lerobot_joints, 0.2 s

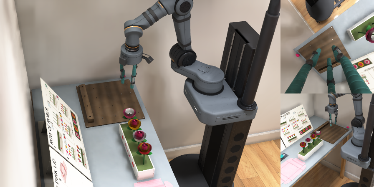R joints 52 -59 3 119 -23 68 -18, 424 -108 185, 2 -6 -100, -16 99 -6, 47. Torso joints 717. Base. Camera 821 1331 1332, -23 -74 -63, -96 27 5
{"j1.pos": 52.0, "j2.pos": -59.4, "j3.pos": 2.7, "j4.pos": 119.3, "j5.pos": -22.8, "j6.pos": 67.7, "j7.pos": -17.9, "grip.pos": 37, "t1.pos": 717.1, "forward.pos": 0.0, "left.pos": 0.0, "turn_left.pos": 0.0}

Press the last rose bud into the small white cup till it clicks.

{"j1.pos": 58.0, "j2.pos": -56.1, "j3.pos": 3.8, "j4.pos": 120.7, "j5.pos": -23.4, "j6.pos": 63.9, "j7.pos": -26.2, "grip.pos": 37, "t1.pos": 717.2, "forward.pos": 0.0, "left.pos": 0.1, "turn_left.pos": 0.0}
